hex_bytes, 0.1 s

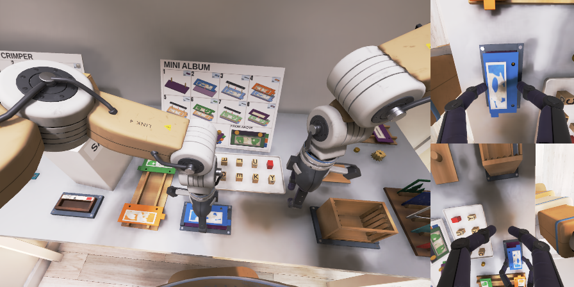R 186 450 212, 0 100 0, -26 0 -97, 21, tips 0 -19 146, 0 18 147. L -28 568 205, 2 100 0, 8 0 100, 52, tips 0 34 146, 0 -34 147. Base. Camera 608, 0 77 63, 100 0 0

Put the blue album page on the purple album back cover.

800800800800800800D5D80080080080080080080C805812800800800B45800800800800800800800800800
